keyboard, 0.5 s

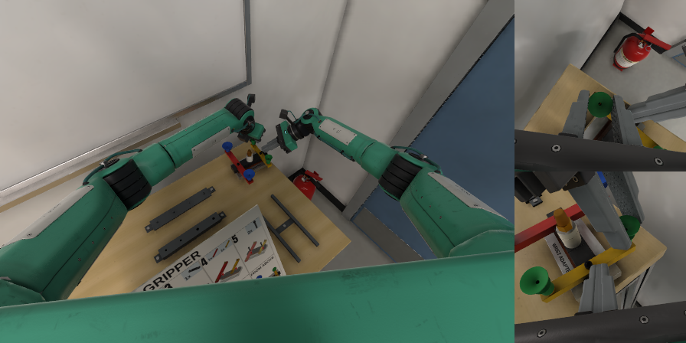R 32 687 593, -79 61 -9, -13 -3 99, 0. L -14 659 621, 20 91 38, 89 0 -46, 26. Base. Camera 743, 0 82 58, 100 0 0

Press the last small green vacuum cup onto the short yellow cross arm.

L> a1 f12 x10
